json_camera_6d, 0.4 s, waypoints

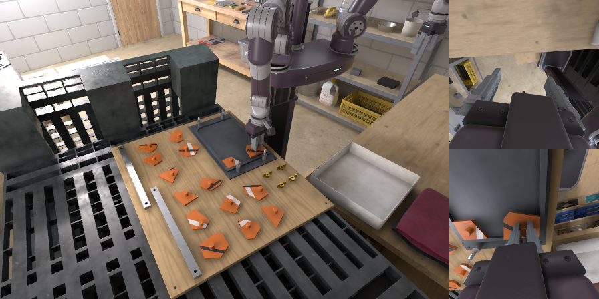R 134 -15 1120, 1 76 65, 81 -39 44, 15. L 899 -455 1227, 2 76 65, -89 30 -33, 94. Base. Camera 1672, -1 -76 -65
{"right": {"position": [0.134, -0.015, 1.120], "rotation": [-0.585, -0.524, 0.619, 0.811, -0.388, 0.438], "gripper": 0.015}, "left": {"position": [0.899, -0.455, 1.227], "rotation": [0.447, 0.579, -0.682, -0.894, 0.303, -0.330], "gripper": 0.094}, "base": [0.000, 0.000, 0.000]}

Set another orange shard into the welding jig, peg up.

{"right": {"position": [0.137, -0.008, 1.125], "rotation": [-0.594, -0.520, 0.614, 0.804, -0.397, 0.442], "gripper": 0.000}, "left": {"position": [0.899, -0.455, 1.227], "rotation": [0.447, 0.578, -0.682, -0.894, 0.302, -0.330], "gripper": 0.094}, "base": [0.000, 0.000, 0.001]}
